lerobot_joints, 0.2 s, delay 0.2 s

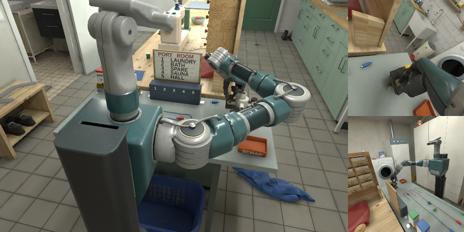R joints 95 52 -89 100 57 -98 94, 594 -267 1007, 0 1 -100, 65 -76 -1, 10, tips 15 29 124, 16 66 125, 6 43 72, -10 40 64, -21 39 58. Torso joints 658. Base. Camera -380 -223 1558, 80 18 -58, 22 -98 0
{"j1.pos": 95.2, "j2.pos": 52.2, "j3.pos": -89.1, "j4.pos": 100.3, "j5.pos": 57.1, "j6.pos": -98.0, "j7.pos": 94.0, "grip.pos": 11, "thumb_x.pos": 14.5, "thumb_y.pos": 29.0, "thumb_z.pos": 123.8, "index_x.pos": 15.5, "index_y.pos": 65.7, "index_z.pos": 125.0, "middle_x.pos": 6.5, "middle_y.pos": 43.4, "middle_z.pos": 72.1, "ring_x.pos": -9.7, "ring_y.pos": 40.4, "ring_z.pos": 64.3, "little_x.pos": -21.3, "little_y.pos": 39.3, "little_z.pos": 58.1, "t1.pos": 657.9, "forward.pos": 0.0, "left.pos": 0.0, "turn_left.pos": 0.0}

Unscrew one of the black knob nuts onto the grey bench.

{"j1.pos": 94.5, "j2.pos": 63.5, "j3.pos": -87.6, "j4.pos": 103.4, "j5.pos": 66.1, "j6.pos": -70.2, "j7.pos": 49.4, "grip.pos": 0, "thumb_x.pos": 17.6, "thumb_y.pos": 48.9, "thumb_z.pos": 117.3, "index_x.pos": 18.4, "index_y.pos": 45.8, "index_z.pos": 118.1, "middle_x.pos": 6.6, "middle_y.pos": 43.0, "middle_z.pos": 66.6, "ring_x.pos": -9.6, "ring_y.pos": 40.2, "ring_z.pos": 59.9, "little_x.pos": -20.3, "little_y.pos": 40.2, "little_z.pos": 54.7, "t1.pos": 655.7, "forward.pos": 0.0, "left.pos": 0.0, "turn_left.pos": 0.0}
